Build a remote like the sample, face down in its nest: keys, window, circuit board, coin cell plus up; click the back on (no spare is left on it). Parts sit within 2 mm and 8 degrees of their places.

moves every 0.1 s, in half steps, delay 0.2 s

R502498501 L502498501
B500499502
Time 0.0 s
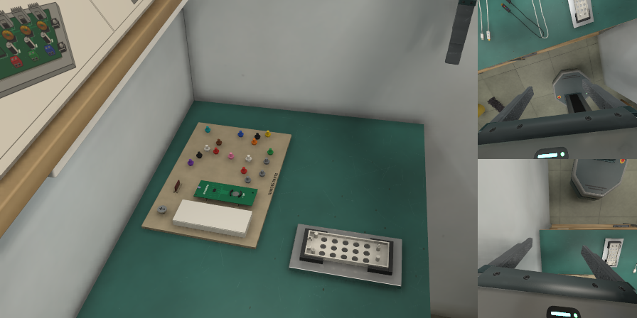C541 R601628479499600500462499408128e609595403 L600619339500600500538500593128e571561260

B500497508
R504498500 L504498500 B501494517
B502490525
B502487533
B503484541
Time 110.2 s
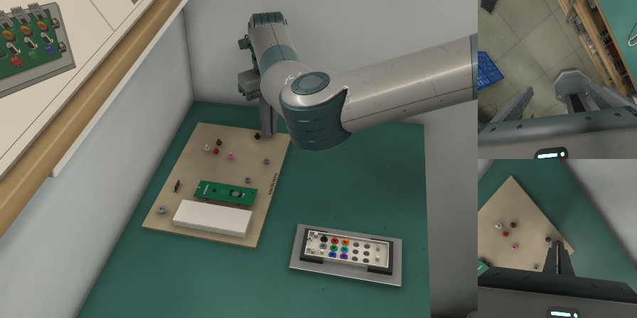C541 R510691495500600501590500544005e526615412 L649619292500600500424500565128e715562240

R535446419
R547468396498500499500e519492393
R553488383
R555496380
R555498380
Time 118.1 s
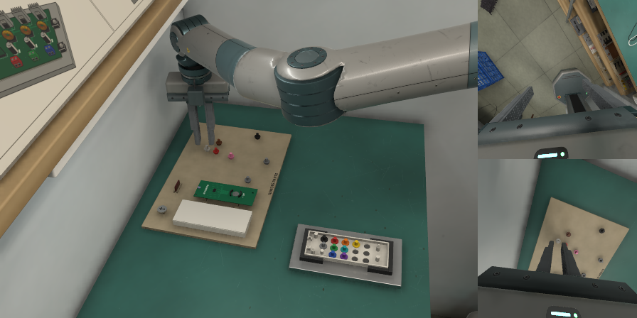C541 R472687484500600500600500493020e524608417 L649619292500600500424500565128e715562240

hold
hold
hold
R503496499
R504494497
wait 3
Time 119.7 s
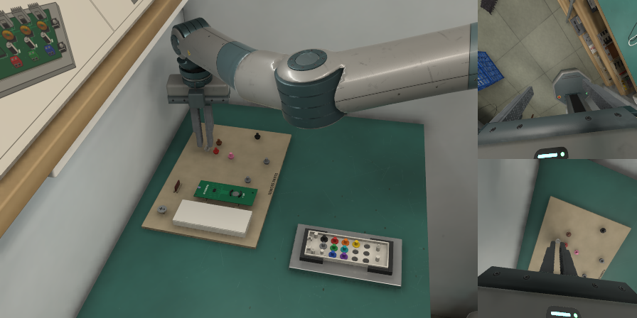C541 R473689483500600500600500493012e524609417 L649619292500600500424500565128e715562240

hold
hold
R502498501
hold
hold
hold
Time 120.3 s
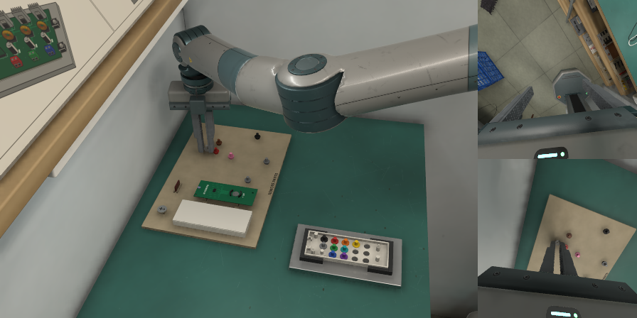C541 R473692483500600500600500493012e525610417 L649619292500600500424500565128e715562240

R504498500499498502488
hold
hold
R503498499500500500500
R501494498
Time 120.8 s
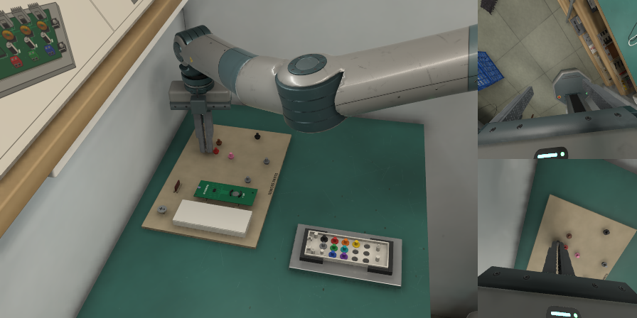C541 R473692483499600500600501494005e525610417 L649619292500600500424500565128e715562240

R501482498
R504464497
R520444481500496500500
R539434461500490500500
R564448433500486500500
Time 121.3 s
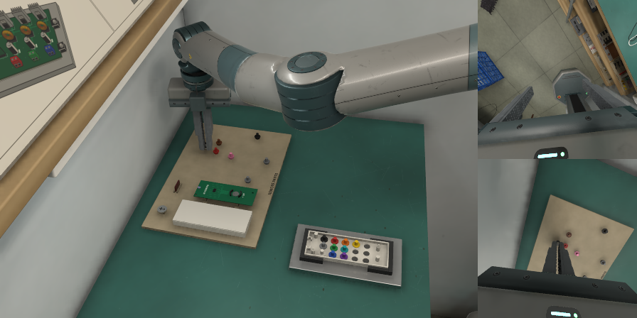C541 R473688482500600500600500494005e524607415 L649619292500600500424500565128e715562240

R582468415501484498500e519492380
R592488405499482497500e529504374
R592496403499482497500
R595498402499482497500
R595498402499482497500
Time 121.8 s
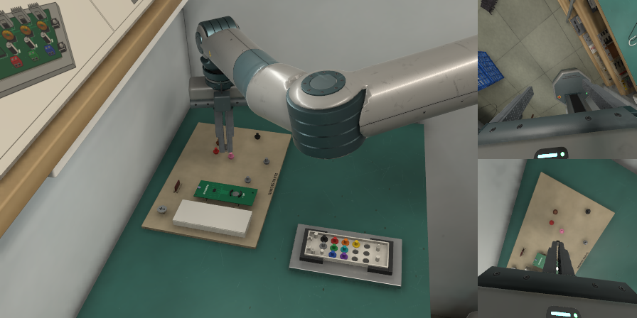C541 R487681467498600500600501505005e527604396 L649619292500600500424500565128e715562240

R596498400499482497500
R596500400499482497500
R596500400499482497500
R595500402499484497500
R595500402499484497500
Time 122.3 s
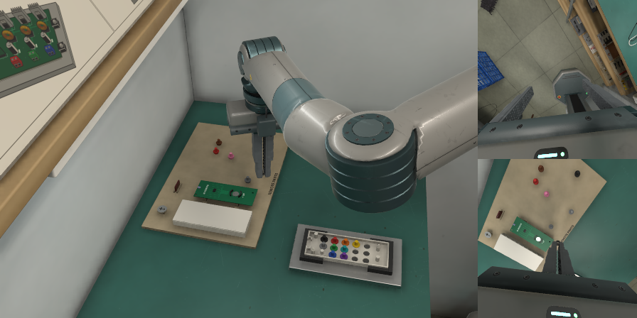C541 R507681446498600500598501518005e537604370 L649619292500600500424500565128e715562240

R595500402499482497500
R595500402499482497500
R595498402499482497500
R593500401499482497500
R592500405499482497500
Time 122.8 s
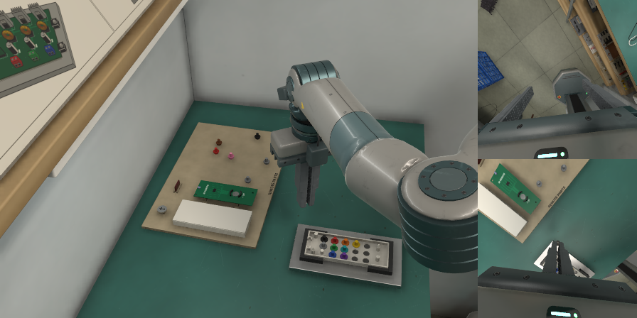C541 R526681425499600500595501530005e553604348 L649619292500600500424500565128e715562240

R584504415499484497500
R572510426498486499500
R550518449498490499500
R530524470500492500500
R512522488
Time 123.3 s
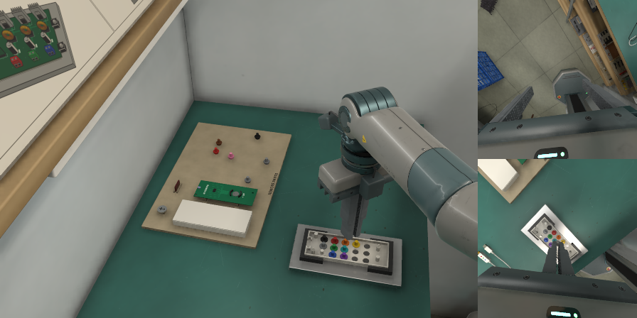C541 R544682405499600500591501542005e576604330 L649619292500600500424500565128e715562240

R504518497
R500512500
R501508503
hold
hold
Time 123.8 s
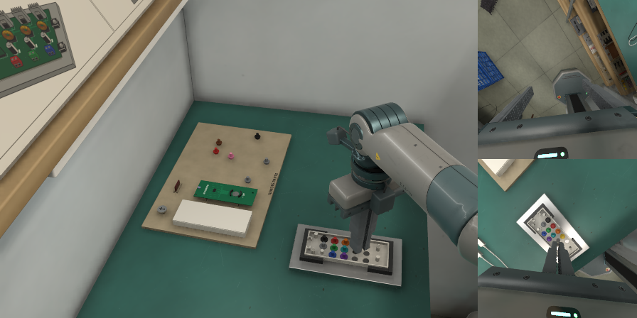C541 R546686402499600500590500544005e583607327 L649619292500600500424500565128e715562240

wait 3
R498500504
R498502504
hold
R500500504
hold
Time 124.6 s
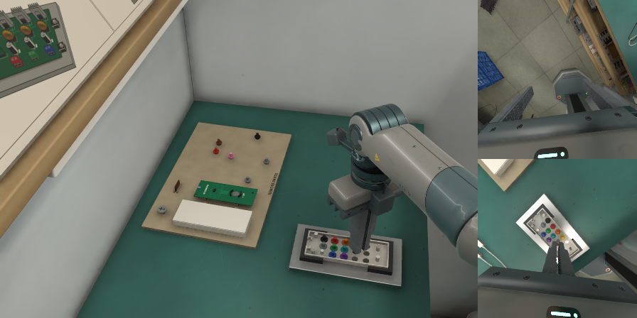C541 R546687403499600500590500544005e582608327 L649619292500600500424500565128e715562240

R501498503
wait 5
R501504503
R502510501498500499500
R502514501
R502514501
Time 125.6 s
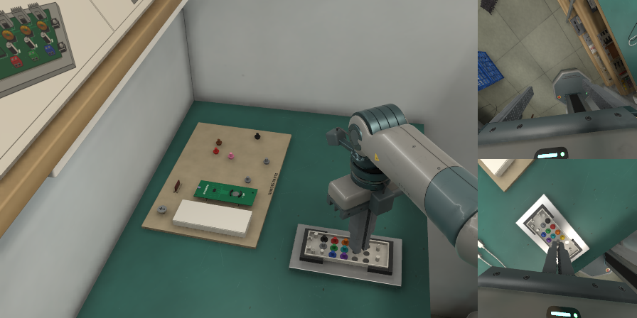C541 R546687403499600500590500544005e582608327 L649619292500600500424500565128e715562240

R501512503
R501510503
R501508503
R501506503
R501504503
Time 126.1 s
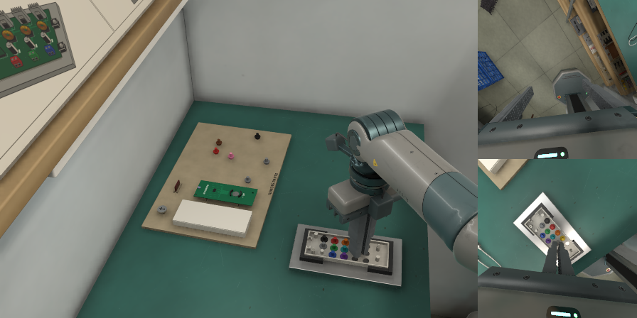C541 R546690403500600500590500544005e582610328 L649619292500600500424500565128e715562240

hold
hold
hold
R499500502500500500510
R499500502500500500505
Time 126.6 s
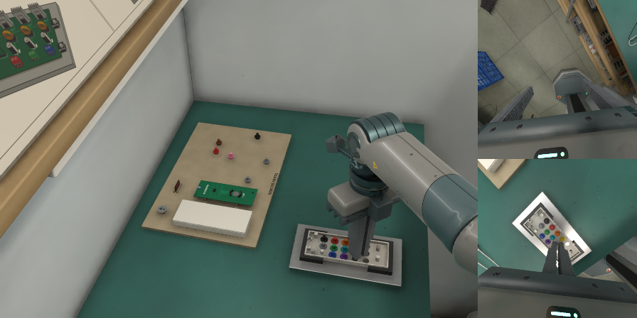C541 R547691403500600500590500544005e582611328 L649619292500600500424500565128e715562240

hold
hold
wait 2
R502490501
R502474501
R488462516
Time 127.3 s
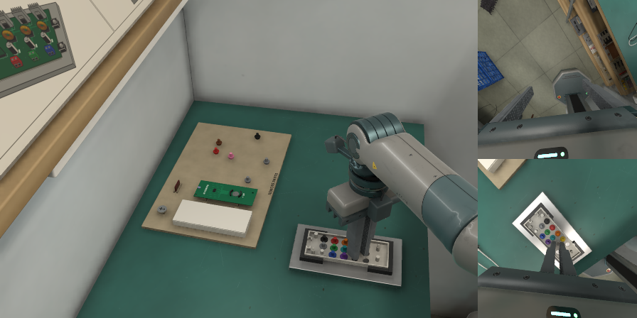C541 R546691403500600500590500544010e582611328 L649619292500600500424500565128e715562240

R466458546
R441466575e405484553
R424480596e386494573
R417492606500500500510e384500586
R415498610e391510594
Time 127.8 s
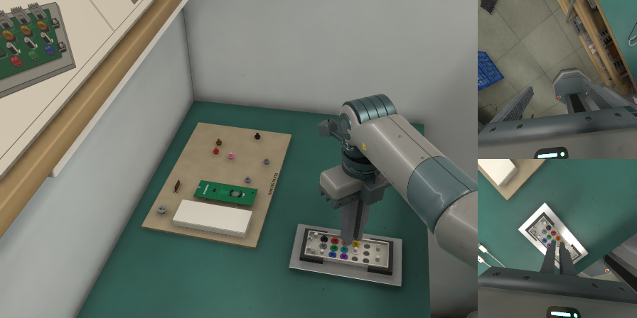C541 R540684411500600500590500544010e569607335 L649619292500600500424500565128e715562240

R415498610
R415498610
R416498608
R416498608
R416498608
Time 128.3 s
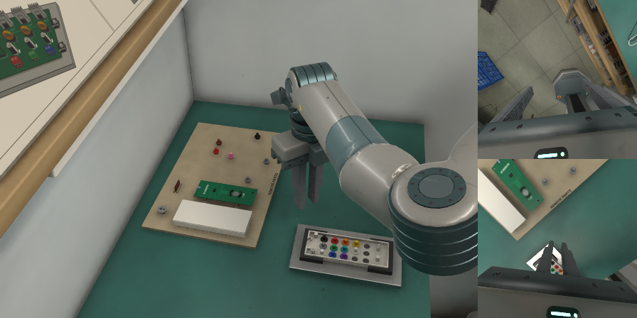C541 R521684434500600500590500544020e546609357 L649619292500600500424500565128e715562240

R416498608
R416498608
R416498608
R418498602
R425502593
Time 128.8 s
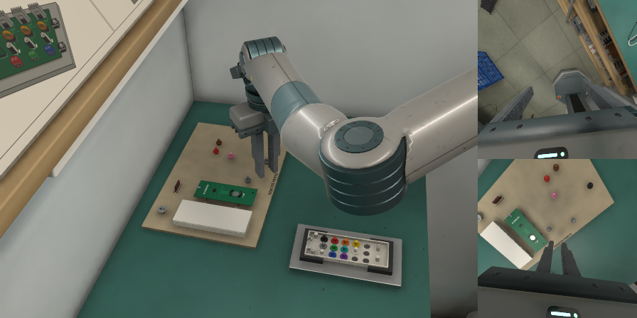C541 R503684457501600499590500544020e532609382 L649619292500600500424500565128e715562240

R439506575
R458510553
R475510532
R488512516
R495510506
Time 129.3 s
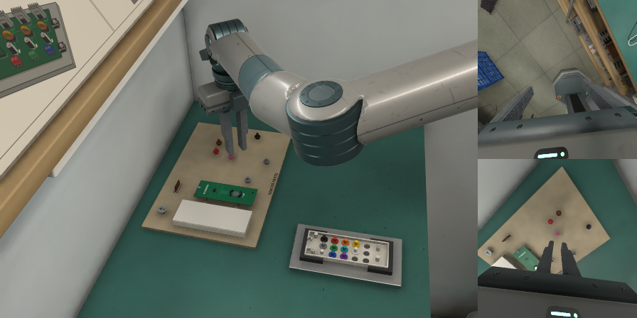C541 R490685474501600499590500544020e527610399 L649619292500600500424500565128e715562240

R499508502
hold
R502500501
hold
hold
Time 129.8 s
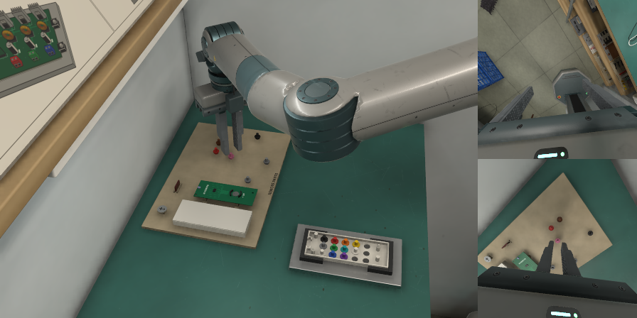C541 R488687476500600500590500544020e527611401 L649619292500600500424500565128e715562240

hold
hold
R504496497
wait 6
R503506499500500500496
R504516502
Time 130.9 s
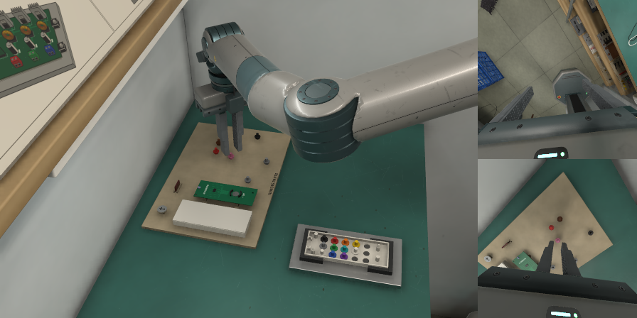C541 R488687476500600500590500544020e527611401 L649619292500600500424500565128e715562240

R504522502
R504518502
R502512501
R503506499
hold
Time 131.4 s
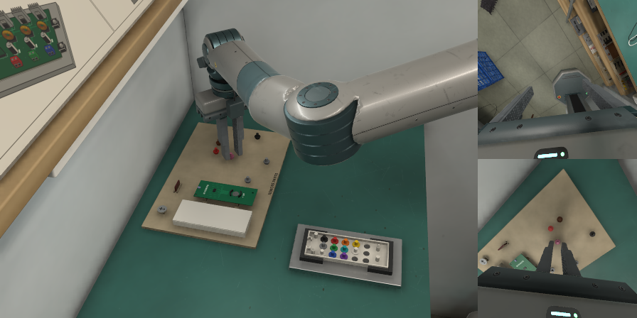C541 R488691476500600500590500544016e527613402 L649619292500600500424500565128e715562240

hold
R502498501
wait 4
R503496499500500500484
hold
hold
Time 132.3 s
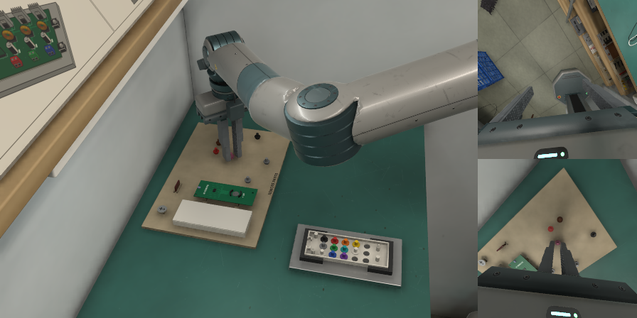C541 R488692476500600500590500544016e527613402 L649619292500600500424500565128e715562240

hold
R502490501
R502474501
R512454490
R526438470
R546440442
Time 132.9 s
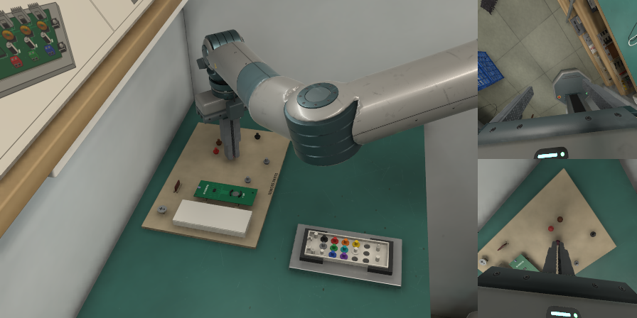C541 R488690476500600500590500544005e527611401 L649619292500600500424500565128e715562240

R563458417e527488400
R575480401
R581492395
R583498394
R585498395
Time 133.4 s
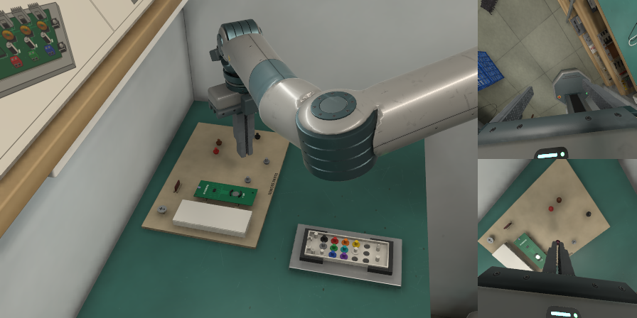C541 R499681461499600500590501544005e533608380 L649619292500600500424500565128e715562240

R585500395
R583498394
R583500394
R583500394
R583500394
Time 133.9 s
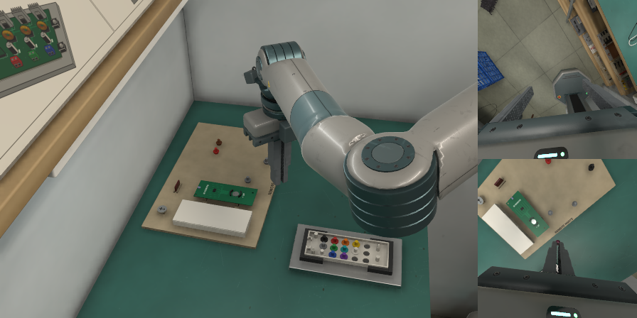C541 R516681438499600500590501544005e547607356 L649619292500600500424500565128e715561240

R583500396
R583500396
R583500396
R577502402
R567506413
